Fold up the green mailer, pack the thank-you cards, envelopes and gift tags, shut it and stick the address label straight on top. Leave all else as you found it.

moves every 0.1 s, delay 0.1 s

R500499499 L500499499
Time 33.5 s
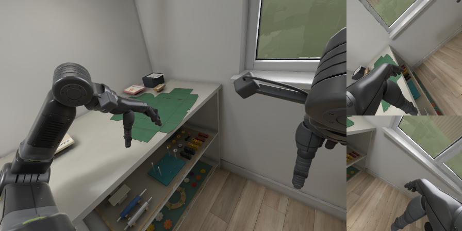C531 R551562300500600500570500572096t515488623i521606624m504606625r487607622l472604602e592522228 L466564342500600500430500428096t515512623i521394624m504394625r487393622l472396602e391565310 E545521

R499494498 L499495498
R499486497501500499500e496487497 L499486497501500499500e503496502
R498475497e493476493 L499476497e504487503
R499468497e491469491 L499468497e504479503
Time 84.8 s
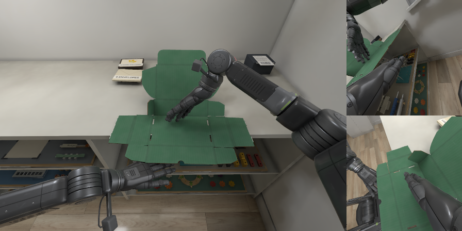C545 R513595336499572430428547550030t555604575i527644597m504653602r474642600l461621588e582564302 L479633301516598510416519449029t555396574i527356597m505347602r483355597l461379588e377586259 E500536

R497502501r500505493
Rr501504495
Rr501502497
R501500498r502501499
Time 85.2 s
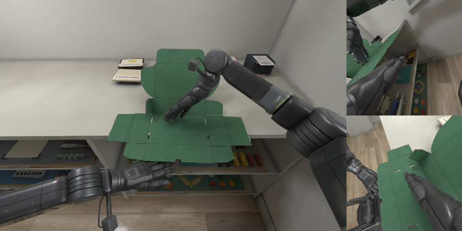C545 R512595337499571429428549549030t555604575i527644597m504653602r476648593l460621588e581563302 L479632301516598510416519449029t555396574i527356597m505347602r483355597l461379588e377586259 E500536

R504497496r502500500
R508493494499499500500r503500501
R515492490r505498503
R522495487499498500500r504497504 L501499500
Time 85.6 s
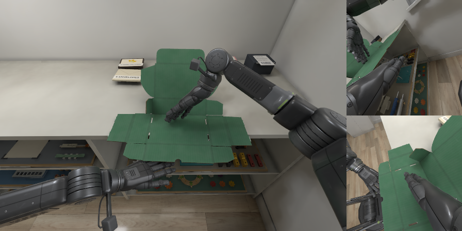C545 R514594335500570429428549548030t555604575i527644597m504653602r479648593l460621588e582563301 L479632301516598510416519449029t555396574i527356597m505347602r483355597l461379588e377586258 E500536

R526500484
R526502485499498500500 L502500500500499500500
R518506489r500499501
R509510494
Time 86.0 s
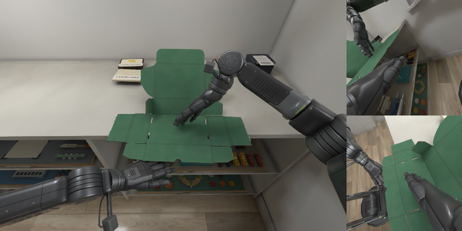C545 R523594330502570428427550546030t555604575i527644597m504653602r482645597l460621588e590565298 L480633301516598510416519448029t555396574i527356597m505347602r483355597l461379588e377586259 E500536

R502513498 L501499500
R500514499 L501499500500499500500
R499517499
R499519498r496499501
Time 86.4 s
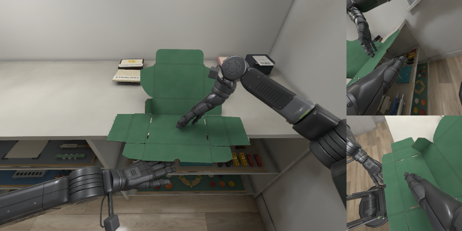C545 R524598330500572430426547548030t555604575i527644597m505654602r489646596l460621588e593567297 L480633302516598510417519448029t555396574i527356597m505347602r483355597l461379588e378587259 E500536

R499518498r494498502
Rr491498502
Rm496500500r489498503
Rr487498503 L499500502
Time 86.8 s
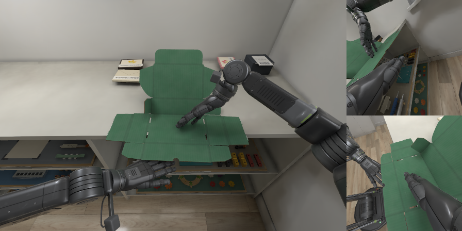C545 R524599331497574433425543550030t555604575i527644597m508654601r492646595l460621588e594568296 L480633302516598510417519447029t555396574i527356597m505347602r483355597l461379588e377587260 E500536

Rm495499501r486498503
Rm494499501r485497504l500502497
Rm493499502r484496505l500502496
Rr484495505l500502497 L499500502
Rm493498502r483495505 L499500503
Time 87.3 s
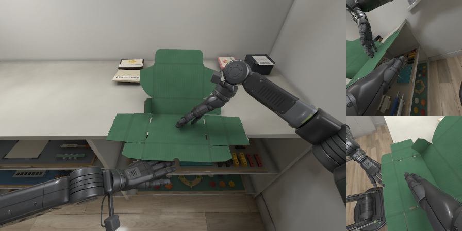C545 R524599331497574433425542550030t555604575i527644597m506654601r491647595l461621588e595569296 L480633302516598510417519448029t555396574i527356597m505347602r483355597l461379588e378587260 E500536

Rm494497503r483495505
Rr482494505
Rm495500500r482494505
Rr481494505
Rm496499500r481494505 L504499501500500499500
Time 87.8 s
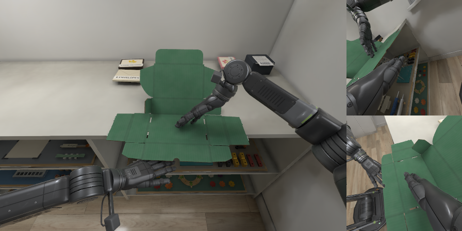C545 R524599331497575434424542550030t555604575i527644597m503653603r488646596l461621588e595569296 L480633303516598510417519448029t555396574i527356597m505347602r483355597l461379588e378587260 E500536

Rm496498501r480493506 L516497500501500498500
Rm497499500r480493506 L528496499502500497500
Rr479493505 L534495499503500496500
Rm499499501r479491506 L531493498
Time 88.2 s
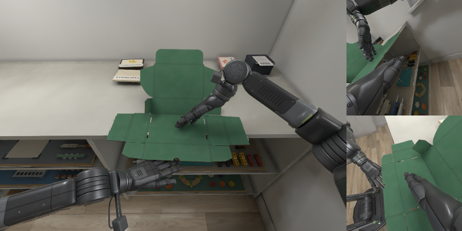C545 R523599331498575434424541550030t555604575i527644597m502653602r487646597l461621588e595569296 L488632302520597512418523448029t555396574i527356597m505347602r483355597l461379588e383594263 E500536

Rr478490507 L521488496502500498500
Rr477492505 L510482494500500499500l499497496
Rm500499502 L503478492499500500500
Rm501499502r476492504 L501476494497500501500r500499500l499497495
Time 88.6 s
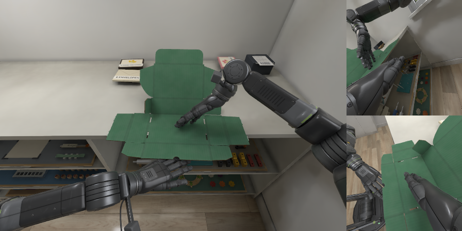C545 R523599331498575434423541549029t555604575i527644597m502653602r486646597l461621588e595569296 L494626299521597513419525448029t555396574i527356597m505347602r483356598l460379588e387597265 E500536

Rm501500501 L501474496496499501500r500499500
Rm501500500r475492504 L501473500495499502500
Rm501499501r475491505 L500473503494498502500e506485522
Rm502498502r474490505 L501473507494498502500l499497494
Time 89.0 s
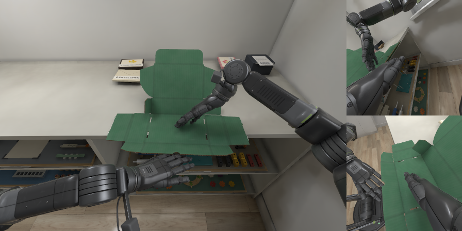C545 R523599331498575434424541549030t555604575i527644597m503653603r486646596l461621588e595569296 L494618298519598508419521446029t555396574i527356597m505347602r483355598l461379588e389594270 E500536

Rm502500499 L501475512494498502500l499497494
Rr474490506 L501476515494498502500r500500499l499496493
Rr474490506 L501478519495498501500l498495491
Rm500501499 L502481522495498501500l498494490
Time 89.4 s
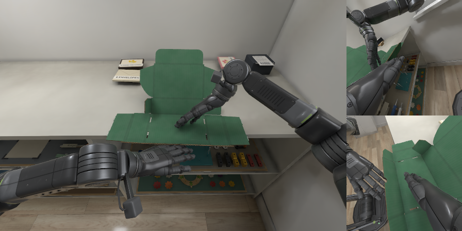C545 R523599331498575434424541549029t555604575i527644597m505653602r485647595l461621588e595569296 L495608301516599499420513441029t555396574i527356597m505347602r483356598l462380589e392588280 E500536

Rr474488508l500499500 L502486525496498501500l497494489
L502491527497499501500
Rr475487509l500499500 L501496529l496492489
Rr475487508l499504495 L500500526l496496495
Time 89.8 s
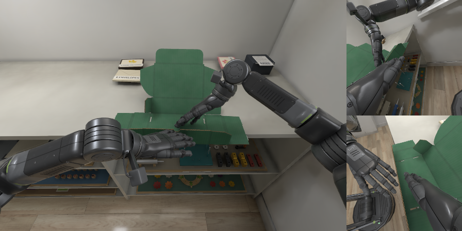C545 R523599331498575434423541549030t555604575i527644597m505653602r485647595l461619591e594569296 L495604308515599494420509440029t555396574i527356597m505347602r483355597l462377583e395585284 E500536

Lr498500501l498499500
Rr475487509 L499502503r496499499l501503506
Rr475486510 L499500489r495497497l501503506
Rr475485510 L498503479500499500500r495497496l501503505
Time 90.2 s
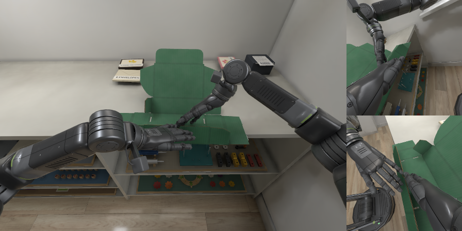C545 R523599331498575434423541549030t555604575i527644597m505653602r485647596l461620589e594569296 L496604312516599495420509441029t555396574i527356597m505347602r485358601l459375581e396584285 E500536

L497509475502500499500r495496495l501503505
L493515476504501499500l500502502
L484516480505501499500r500499500l500502503
L471516486503501499500r502501501l499503504
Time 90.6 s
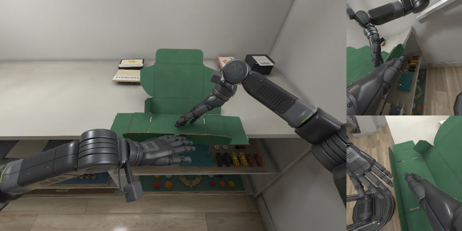C545 R523599331498575434423541549030t555604575i527644597m505653602r485646596l461620588e594568296 L494607303517599500420514442029t555396574i527356597m505347602r480354595l462375582e393587281 E500536

Rr476485510 L456514494501500500500r502502502
Rr476484511 L447509497498499501500r501501501l497503503
L445504497492497506500l499500500
Rr476484510 L447499495486496509500l500499498
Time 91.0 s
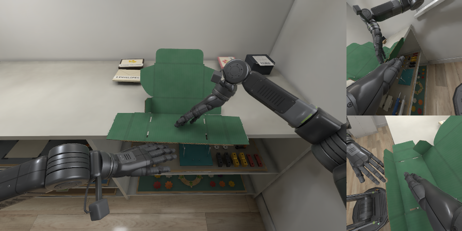C545 R523598331498575434423541550030t555604575i527644597m505653602r484646597l461621588e595568296 L475611299515599500420512442029t556396574i527356597m505347602r482355597l460378587e375579262 E500536

L448497496483496511500
L448497497483496511500l500499498
Rr477484511 L447497497483496512500l500498498
Rr477483511 L454497497485496510500
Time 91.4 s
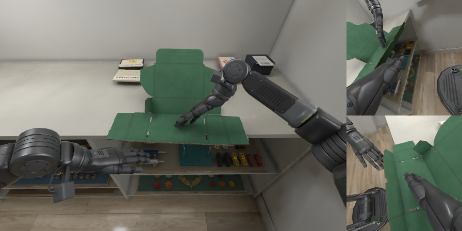C545 R523598331498575434423541550030t555604575i527644597m505653602r484645596l461621588e595568296 L457610297503598482422491438029t556396574i527356597m505347602r482355597l461379587e369570256 E500536

L474498498491498506500
Rr477483512 L491499500l499498498
L500500501499500501500
Rr478483512
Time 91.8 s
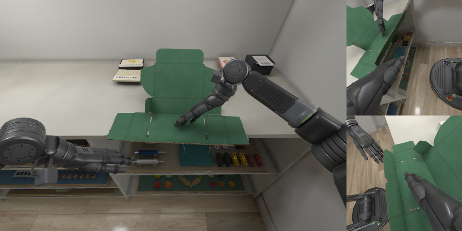C545 R523598331497575434423541550030t555604575i527644597m505653602r484645597l461621588e595568296 L447609296497596471425479437029t556396574i527356597m505347601r482355597l460377585e367565251 E500536

Rr477483511 L501500503
L495495513500501501500
Rr477483512 L487490526500502501500e503496510
L485485533499504501500e505497516
